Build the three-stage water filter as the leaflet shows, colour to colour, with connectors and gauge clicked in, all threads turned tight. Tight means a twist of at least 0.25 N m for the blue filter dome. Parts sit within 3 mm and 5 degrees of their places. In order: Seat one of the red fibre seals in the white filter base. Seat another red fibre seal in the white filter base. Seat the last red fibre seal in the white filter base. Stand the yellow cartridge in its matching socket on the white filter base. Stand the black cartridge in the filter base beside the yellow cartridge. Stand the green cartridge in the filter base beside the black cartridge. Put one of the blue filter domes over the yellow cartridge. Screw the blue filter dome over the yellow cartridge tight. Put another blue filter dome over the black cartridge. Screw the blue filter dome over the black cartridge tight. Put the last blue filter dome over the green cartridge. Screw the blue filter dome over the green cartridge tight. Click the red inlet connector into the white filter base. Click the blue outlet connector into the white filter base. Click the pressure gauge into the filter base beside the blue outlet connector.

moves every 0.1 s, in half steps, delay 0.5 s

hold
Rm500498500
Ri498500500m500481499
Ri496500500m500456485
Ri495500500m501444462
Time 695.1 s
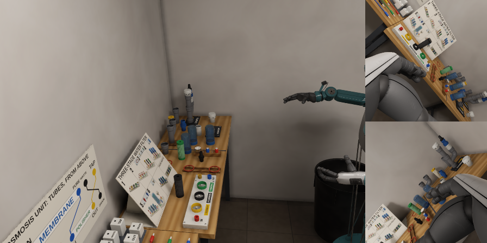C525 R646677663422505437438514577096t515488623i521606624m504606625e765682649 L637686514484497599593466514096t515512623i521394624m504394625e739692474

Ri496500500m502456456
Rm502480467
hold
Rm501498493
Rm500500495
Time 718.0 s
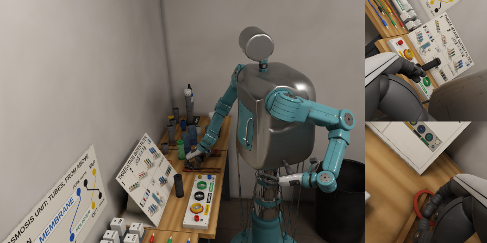C525 R493751622500600500402500521000t518536607i519554608m507543574e546683682 L582699532462497592587466535096t515512623i521394624m504394625e654655546

Rt501504498i501496498
Rm500500497
Rt500504499m500500497
Rm500500497
Rm500500497
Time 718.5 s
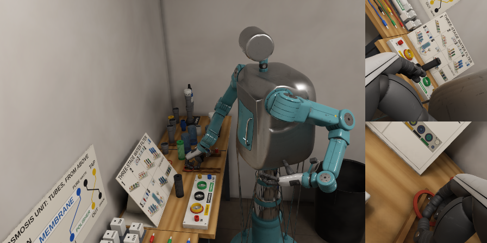C525 R493751622500600500402500521000t518536606i519552608m507544573e546683682 L582699532462497592587466535096t515512623i521394624m504394625e654655546

R500500500
R500494500m500500497
R500488500
R500484500e493492504
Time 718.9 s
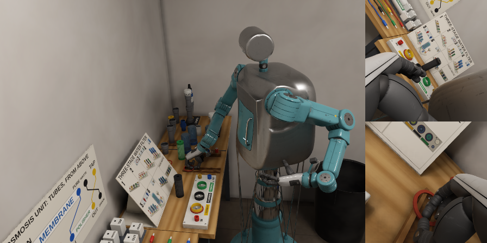C525 R493751622500600500402500521000t518536606i519552608m507544570e546683682 L582699532462497592587466535096t515512623i521394624m504394625e654655546

R500478500m500501498e492492506
R499468496e493494504
R501460488e492496500
R503464474500498500500e488502491
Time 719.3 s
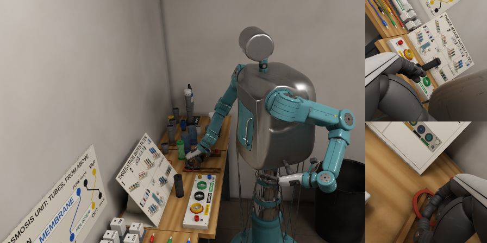C525 R494750622500600500402500521000t518536606i519552608m507544566e546683682 L582699532462497592587466535096t515512623i521394624m504394625e654655546

R507472458500494500500
R511480437500490500500
R512482418500488500500
R516484405502486501500
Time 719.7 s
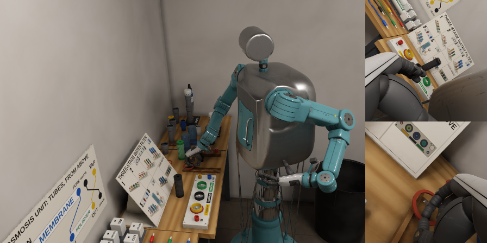C525 R494745621500600500402500521000t518536607i519552608m507545564e545682683 L582699533462497592587466535096t515512623i521394624m504394625e654655546

R516484397500484500500e477522423
R517488393500484500500e477516419
R517492393500484500500e482514414
R518498391500484500500e489512412
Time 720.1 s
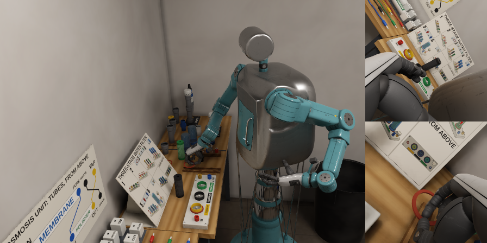C525 R495739611500600500401500516000t518536607i519552608m507545564e542685675 L582699533462497592587466535096t515512623i521394624m504394625e654655546

R518502391500484500500e491508412
R519504393498484499500e495504414
R517506401498484499500e497500420
R513506421499486502500e499496435
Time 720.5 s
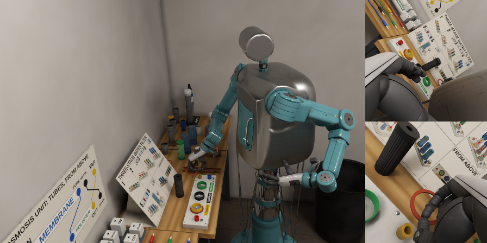C525 R499736589500600500400500505000t518536607i519552608m507545564e538690658 L582699533462497592587466535096t515512623i521394624m504394625e654655546

R510506441499488502500
R504512462
R502520478
R503516490
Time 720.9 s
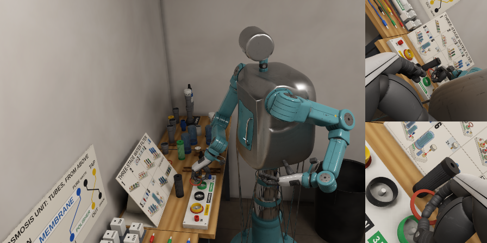C525 R503737566500600500400500493000t518536607i519552608m507545564e537691639 L582699532462497592587466535096t515512623i521394624m504394625e654655546

hold
hold
R500500500
R500500500497500497500
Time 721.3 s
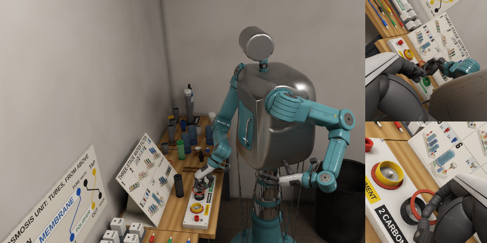C525 R504739555499600501401500486000t518536607i519552608m507545564e537690631 L582699532462497592587466535096t515512623i521394624m504394625e654655546

R499504504480500484500
R498508508463500475500
R498512508472500482500
R499510504488500492500
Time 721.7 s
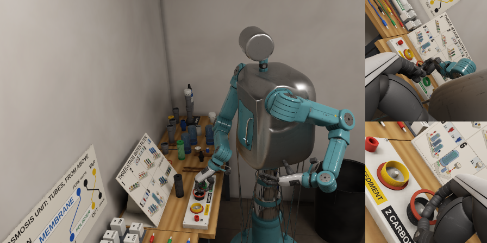C525 R505740554499600500401499486000t518536607i519552608m507545564e538690631 L582699533462497592587466535096t515512623i521394624m504394625e654655546

R501508498
R500506500
hold
hold
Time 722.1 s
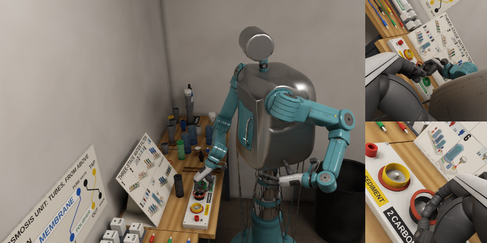C525 R505742554512598483401509485000t518536607i519552608m507545564e538691639 L582699533462497592587466535096t515512623i521394624m504394625e654655546

hold
hold
Rt501502499i500499499
Rt499500500i500499500
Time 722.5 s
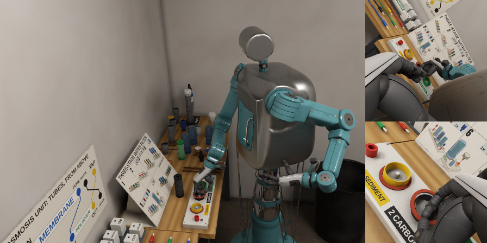C525 R505743554513597481402510485000t518536607i519552608m507545564e539692639 L582699533462497592587466535096t515512623i521394624m504394625e654655546

R500498500t500499500i500501500
R500496500t500498500i500502500
R500494500t500497500i500503500
R500494500502500501500t500493500i499509500m500499504
R495494496505500504500t499489500i498514500m500500506
R489496493511500507500t499486501i498518500
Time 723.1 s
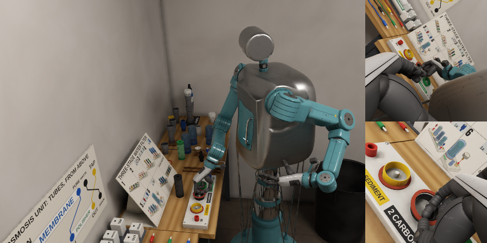C525 R505743554512597482402510485000t517536607i519552608m507545564e539692639 L582699533462497592587466535096t515512623i521394624m504394625e654655546

R484496491516500511500t498485503i497517500m499500506
R479498492520500512500t498490501e482486466
R479498492520498512500t498496499m500499504
R481500493518498511500t499499498
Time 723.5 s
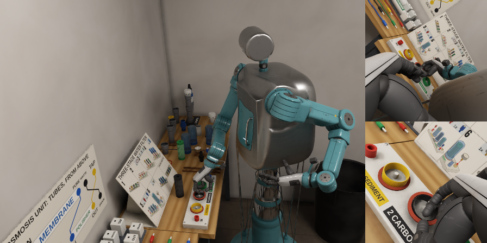C525 R505742554511598483401509486007t517530607i519560608m507544567e538691638 L582699533462497592587466535096t515512623i521394624m504394625e654655546

R489500495511500507500t501500499m500500501
hold
hold
R498500499499462502500
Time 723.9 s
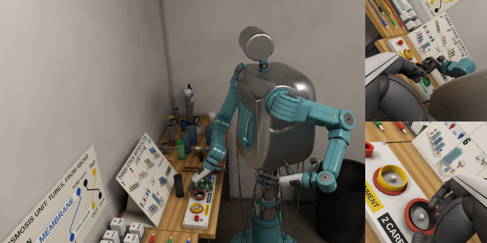C525 R500741553504600496401503486029t515516608i516577608m506544573e535689631 L582699532462497592587466535096t515512623i521394624m504394625e654655546

R496500499498424501500
R497500503498406499500e442470575
R499500502498404499500
R500500500500404500500
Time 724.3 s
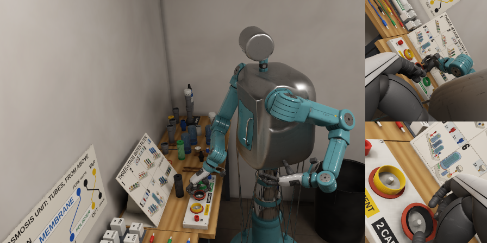C525 R499741553501600501401501486029t516516607i516577608m506544574e535688629 L582699533462497592587466535096t515512623i521394624m504394625e654655546

R500500500500412500500
R498500501499444498500
R498504501499478498500e479478502
R500508500
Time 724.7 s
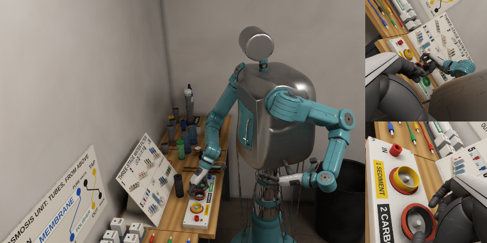C525 R498742553499600500427500432029t516516607i516577608m506544574e525683642 L582699533462497592587466535096t515512623i521394624m504394625e654655546

R500512500
R500514500
R500516500
R502518501i500501500
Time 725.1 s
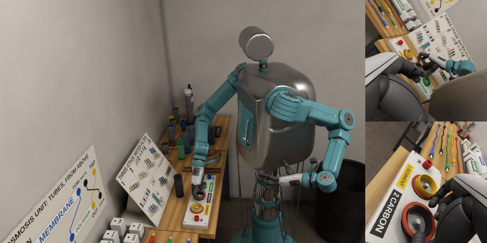C525 R498742553500600500461500408029t516516607i516577608m506544574e516675645 L582699533462497592587466535096t515512623i521394624m504394625e654655546

R502522501
R502524501
R504526501
R504526501
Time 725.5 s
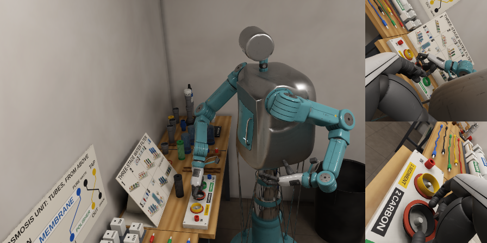C525 R498743553500600500462500408029t516516607i516577607m506544574e516675644 L582699533462497592587466535096t515512623i521394624m504394625e654655546

R504528501i500503502
Ri499503502
R504520501i499503503
hold
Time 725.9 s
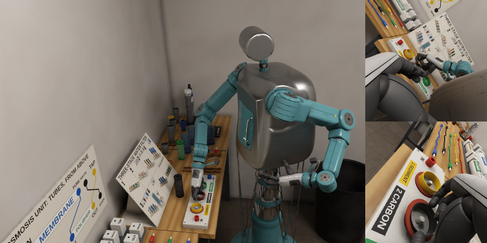C525 R498745552500600499462499408029t516516607i516576606m506544574e517676644 L582699533462497592587466535096t515512623i521394624m504394625e654655546

Ri499503503
Ri499504503
R502514501
R502500501
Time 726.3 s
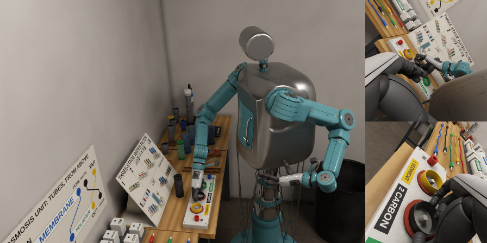C525 R498747553500600499462499408029t516516607i516577606m506544574e517676643 L582699533462497592587466535096t515512623i521394624m504394625e654655546

R502486501
R501478498
R501476498t501501500i500499499
R500482500i501498498
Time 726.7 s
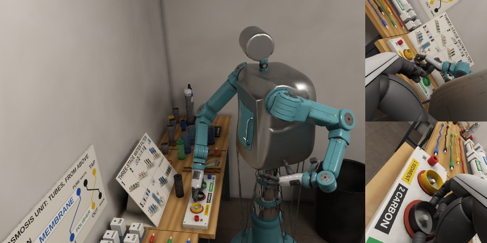C525 R498747553500600499462499408029t515516607i516577608m506544574e517676643 L582699533462497592587466535096t515512623i521394624m504394625e654655546

R500488500
R500496500t499500500i500498499
R500504500
R500510500
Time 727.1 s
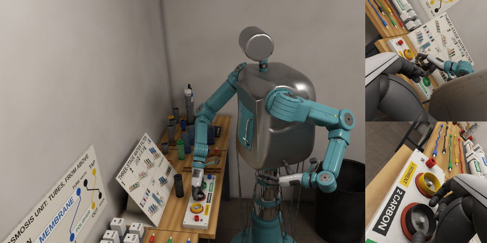C525 R498743552500600500462500408031t516516607i515580609m506544574e516675644 L582699532462497592587466535096t515512623i521394624m504394625e654655546

R501512498
R501514498
R500514500
R500514500
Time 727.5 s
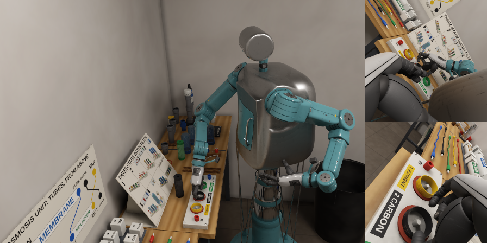C525 R498742553500600500461500408029t516516607i516578608m506544574e516675645 L582699532462497592587466535096t515512623i521394624m504394625e654655546

R500516500
R501516498t501500500
R501516498
R500514500
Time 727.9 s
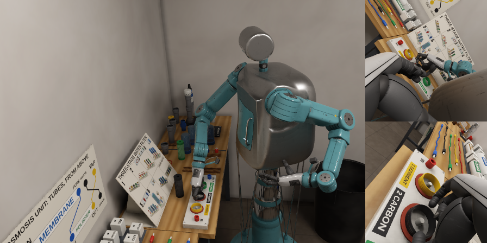C525 R498745552500600500461500408029t516516607i516578608m506544574e517676644 L582699533462497592587466535096t515512623i521394624m504394625e654655546

R500518500
hold
hold
R502500501
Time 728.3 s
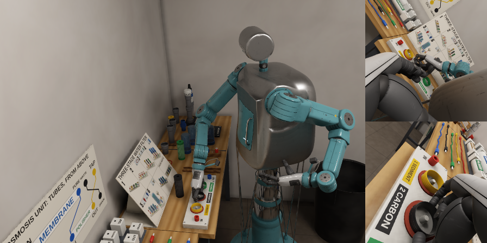C525 R498747552500600500461500408030t515516607i516578607m506544574e518677643 L582699533462497592587466535096t515512623i521394624m504394625e654655546

R502486501i500501501e492492506
R501476498
R501476498t501501499
R500482500i500499500
R498488499t499500500
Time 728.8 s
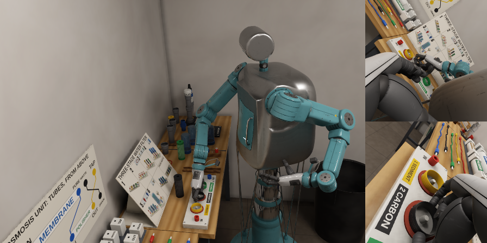C525 R498747553500600500462500408030t516516607i516578607m506544574e518677643 L582699533462497592587466535096t515512623i521394624m504394625e654655546

R498494499
R500502500
R500508500
R500512500
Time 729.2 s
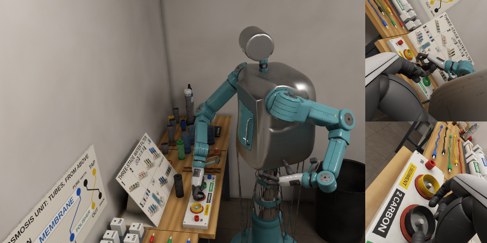C525 R499743552500600500461500408029t517517607i516578608m506544574e516675644 L582699532462497592587466535096t515512623i521394624m504394625e654655546

R500514500
R500514500
R500514500
R502516501
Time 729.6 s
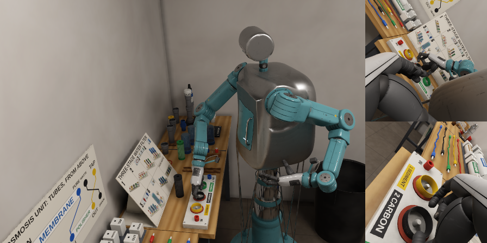C525 R498742552500600500461500408029t516516607i516578608m506544574e516675644 L582699533462497592587466535096t515512623i521394624m504394625e654655546

R502518501t501500500
R500518500
R500514500
R500516500
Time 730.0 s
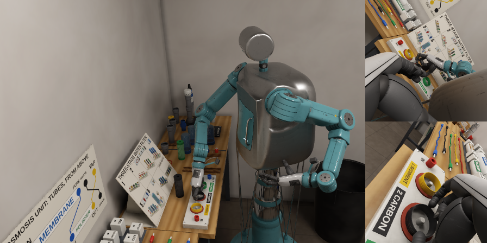C525 R498745552500600500461500408030t515516607i516578608m506544574e517676644 L582699533462497592587466535096t515512623i521394624m504394625e654655546

R500518500
Rt501501500i500501500
hold
hold
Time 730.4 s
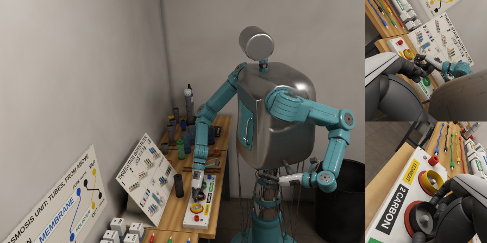C525 R498747552500600499462499408030t516515607i516578608m506544574e517676643 L582699533462497592587466535096t515512623i521394624m504394625e654655546

R500490500
R499464502
R496442507498502501500
R492442521495504503500i500499500
R485462539484518512500
R481484555471532521500t499500500
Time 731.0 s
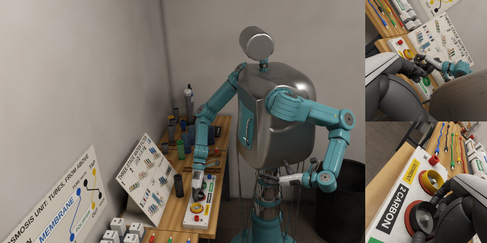C525 R499746553500600501462501408030t516516607i516579607m506544574e517676643 L582699533462497592587466535096t515512623i521394624m504394625e654655546

R476496579460544531500
R469498599455550535500e636564602
R464500610457552536500e656558580
R464502610462554531500e664550543
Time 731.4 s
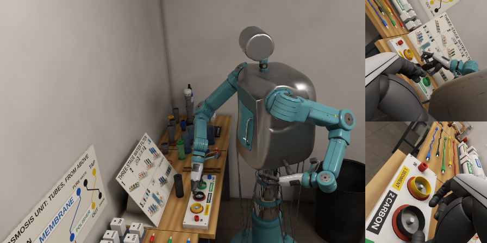C525 R497736555498600497459496409030t517516607i516578607m506544574e515674648 L582699532462497592587466535096t515512623i521394624m504394625e654655546

R464506610472558517500e639536515
R462506610482560503500
R458504609486562496500
R456504606488562492500
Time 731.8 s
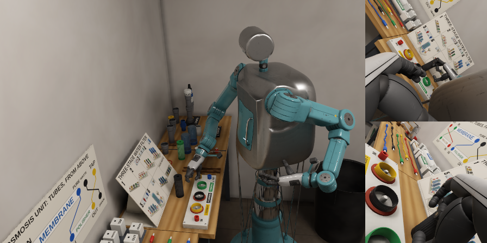C525 R489734574468591472435458437029t516516607i516578608m506544574e542687672 L582699533462497592587466535096t515512623i521394624m504394625e654655546

R457506604489562489500
R454508606490562483500e504506485
R451512605494560467500e471500492
R449514604501554452500
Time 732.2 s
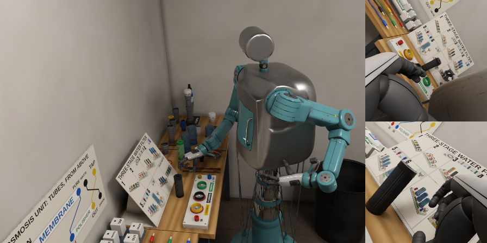C525 R480735597452584476419447475029t516516607i516578608m506544574e564692674 L582699532462497592587466535096t515512623i521394624m504394625e654655546

R450518600501552444500
R454518593501548444500
R463514573500540454500
R474510551501528467500
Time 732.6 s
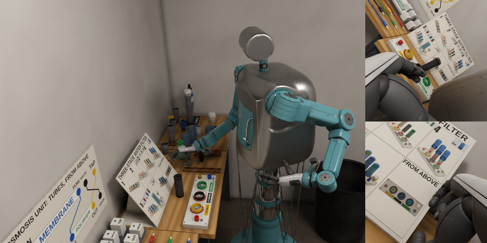C525 R470736620457590490410459517029t516516607i516578608m506544574e565693671 L582699532462497592587466535096t515512623i521394624m504394625e654655546

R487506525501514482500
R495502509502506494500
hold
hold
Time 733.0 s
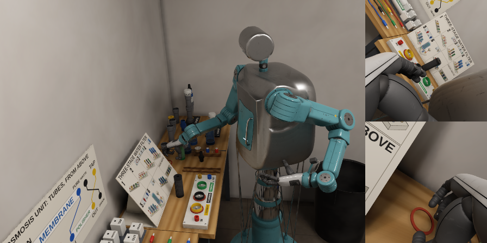C525 R462740638488599499411490544029t516516607i516578608m506544574e554692669 L582699532462497592587466535096t515512623i521394624m504394625e654655546

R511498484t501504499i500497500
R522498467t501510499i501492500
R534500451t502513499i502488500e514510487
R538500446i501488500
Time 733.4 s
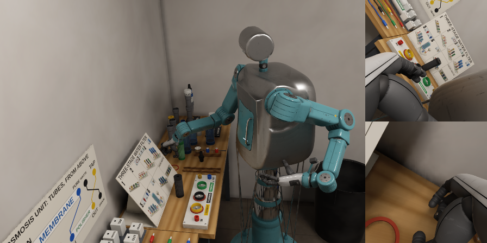C525 R461741643500600500415500553029t516516607i516578608m506544574e546691665 L582699532462497592587466535096t515512623i521394624m504394625e654655546

R534500453t501506500i501495500
R522500467500498500500i500496500
R511500482t500498500i500499500
Rt499495499i500496499m500500499
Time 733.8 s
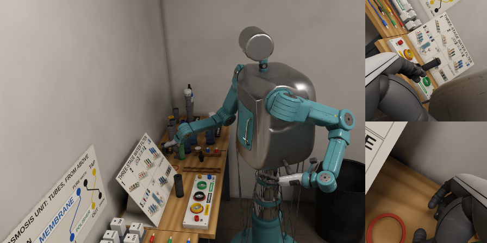C525 R463741638500600500415500553021t516522606i516573608m506544574e547692664 L582699533462497592587466535096t515512623i521394624m504394625e654655546

Rt500498500i500499500m500500501
Rm500500501
R502500501500498500500t500503500i500498499m500500499
R503502503500484500500t500503500i500499500m500501500
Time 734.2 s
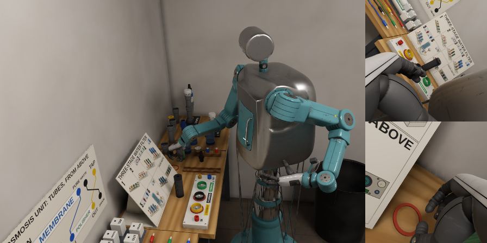C525 R470741629499600500415499552009t518530606i518564608m506544574e550694660 L582699532462497592587466535096t515512623i521394624m504394625e654655546

R505502505500466500500t500501499i500498499m500500499
R504500509500448500500t500502500i500501500m500500501
R506500510499440498500i500501500
R506500510499448498500
R504500507500464500500
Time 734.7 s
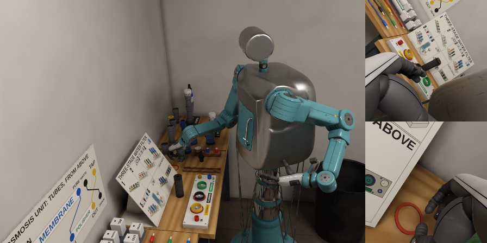C525 R470741629499600500415499552010t518528606i518563608m506543574e551694661 L582699532462497592587466535096t515512623i521394624m504394625e654655546

R501500502500480500500
hold
hold
hold
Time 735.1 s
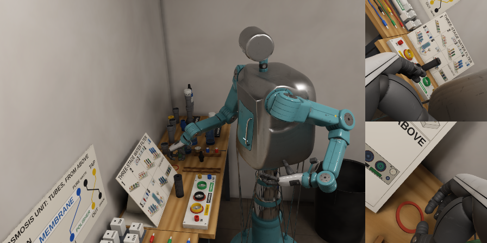C525 R471741631500600500401500516007t517531606i518563607m506543574e552689675 L582699533462497592587466535096t515512623i521394624m504394625e654655546

R500520500
R499540498498500501500
R501552498
R500552500e501506488
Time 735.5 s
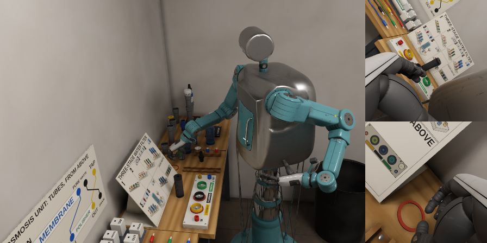C525 R471741632500600500400500503007t517531606i518563607m506543574e552688678 L582699532462497592587466535096t515512623i521394624m504394625e654655546

R500544500e499504489
R500530500
R500514500
hold
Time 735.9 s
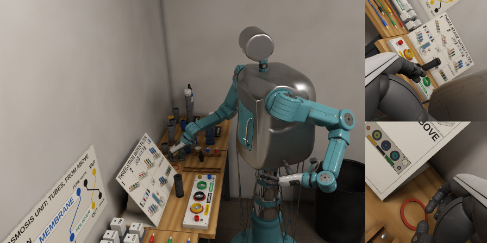C525 R471745631500600500400500504007t517531606i518563607m506543574e553689677 L582699532462497592587466535096t515512623i521394624m504394625e654655546

R501502498
Rt501499501i500500501
Rt501502501i500498501
Rt500504501i500496501
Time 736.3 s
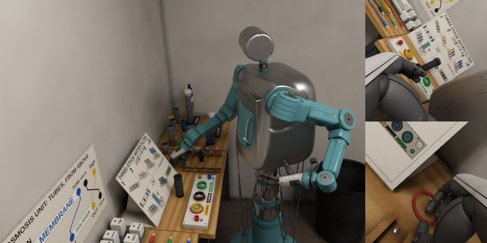C525 R471754631500600499400500503007t517531606i518563607m506543574e553690674 L582699533462497592587466535096t515512623i521394624m504394625e654655546

Rt500505500i500495500
R502502501i501495500
R502500501i501495500
R500500500i501495500
Rt501502500i500495500
Rt501502500i500495500
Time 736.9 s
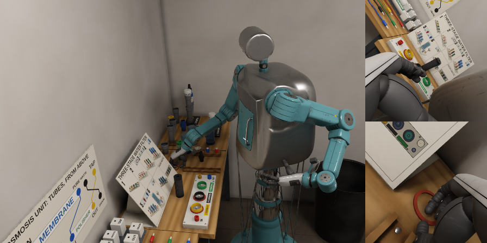C525 R471754631500600499400500503003t517533607i518560608m506543574e553690674 L582699532462497592587466535096t515512623i521394624m504394625e654655546

Rt501503500
Rt501500500i500499500
Rt501501498i500498498m500500499
Rt501502497i501497497m500500497
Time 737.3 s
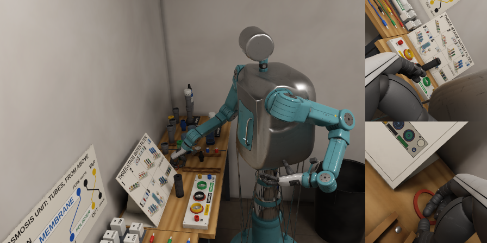C525 R471754631500600499400500503000t517536607i519555608m506543574e553690674 L582699533462497592587466535096t515512623i521394624m504394625e654655546

Rt501502498i501497498
Rt501504499i501496499m500500497
Rm500500497
Rt501503499i500497499m500500497
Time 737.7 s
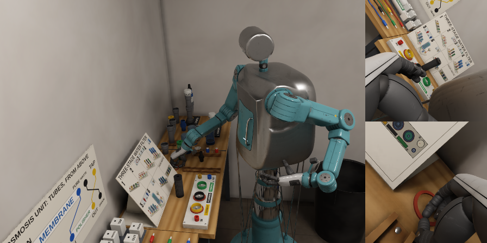C525 R471754631500600499400500503000t517537607i519553608m506543574e553690674 L582699533462497592587466535096t515512623i521394624m504394625e654655546

Rm500500497
R500500500i500496497m500500497
R500496500m500500497
R500490500i501497498
